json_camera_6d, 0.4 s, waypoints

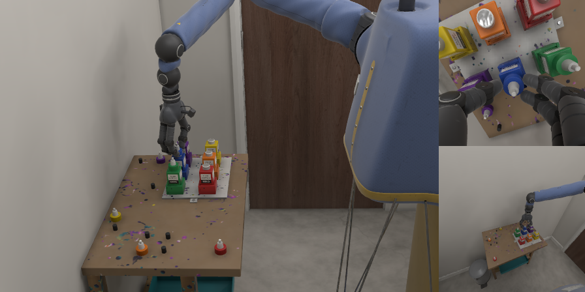R -147 4 1792, 6 89 46, -50 42 -75, 30, tips 0 -27 176, 15 27 177, -15 25 177. Base. Camera 946, -6 -89 -46
{"arm": {"position": [-0.147, 0.004, 1.792], "rotation": [0.862, 0.182, -0.474, -0.503, 0.425, -0.753], "gripper": 0.030, "thumb": [0.000, -0.027, 0.176], "index": [0.015, 0.027, 0.177], "middle": [-0.015, 0.025, 0.177]}, "base": [0.000, 0.000, 0.000]}

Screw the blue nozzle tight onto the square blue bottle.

{"arm": {"position": [-0.149, 0.004, 1.792], "rotation": [0.963, -0.178, 0.202, 0.261, 0.428, -0.865], "gripper": 0.030, "thumb": [0.000, -0.027, 0.176], "index": [0.015, 0.026, 0.177], "middle": [-0.015, 0.026, 0.177]}, "base": [0.000, 0.000, 0.000]}
